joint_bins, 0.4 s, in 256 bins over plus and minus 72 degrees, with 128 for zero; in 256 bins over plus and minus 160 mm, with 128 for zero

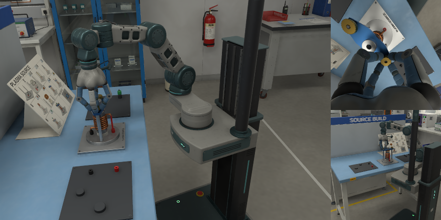R joints 90 -104 28 63 -8 90 -53, 484 -45 1067, 0 0 -100, 25 97 0, 24, tips 0 -22 157, 22 0 157, 0 22 157, -21 0 158. Torso joints 566. Base. Camera 601 934 1552, -34 -81 -47, -92 40 -3

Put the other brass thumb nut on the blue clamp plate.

124 123 128 128 185 128 159 14 128 128 128 128 128 127 128 128 128 128 128 127 128 128 128 128
